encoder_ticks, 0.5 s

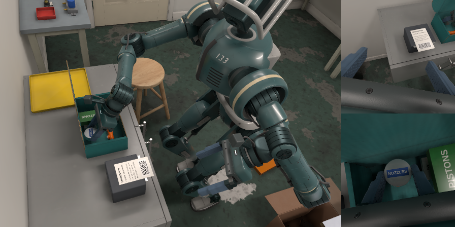R joints 73 5 -79 80 -139 86 72, 570 42 51, 54 0 -84, 0 -100 0, 48. L joints -28 59 76 136 -86 90 -5, 325 399 258, 74 -20 -64, -37 -91 -15, 110. Torso joints 312. Base. Camera 590 692 906, -29 -59 -76, -94 33 11
2883,2105,1146,2958,463,3024,2869,48,1731,2724,2915,3599,1074,3067,1996,110,312,0,0,2048

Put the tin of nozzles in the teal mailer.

2856,2104,1127,2943,440,2993,2878,58,1731,2724,2915,3599,1074,3067,1996,110,312,0,0,2048
